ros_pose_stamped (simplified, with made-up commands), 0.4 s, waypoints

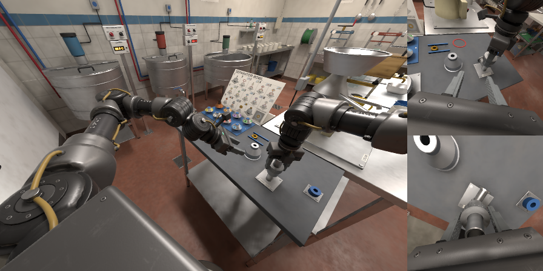R 582 -15 97, 0 0 -100, 44 -90 0, 57. L 524 140 178, 55 -61 -57, -74 -67 1, 49. Base. Camera 121 47 570, 64 42 -65, 55 -84 0
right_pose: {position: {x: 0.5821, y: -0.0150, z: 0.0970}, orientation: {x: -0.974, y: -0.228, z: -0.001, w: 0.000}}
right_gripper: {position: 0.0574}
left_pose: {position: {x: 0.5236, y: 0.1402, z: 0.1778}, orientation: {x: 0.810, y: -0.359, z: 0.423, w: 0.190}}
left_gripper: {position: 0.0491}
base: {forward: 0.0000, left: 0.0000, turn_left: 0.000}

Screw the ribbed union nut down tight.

right_pose: {position: {x: 0.5815, y: -0.0154, z: 0.0968}, orientation: {x: -0.976, y: -0.219, z: 0.000, w: 0.000}}
right_gripper: {position: 0.0774}
left_pose: {position: {x: 0.5233, y: 0.1399, z: 0.1781}, orientation: {x: 0.810, y: -0.359, z: 0.423, w: 0.190}}
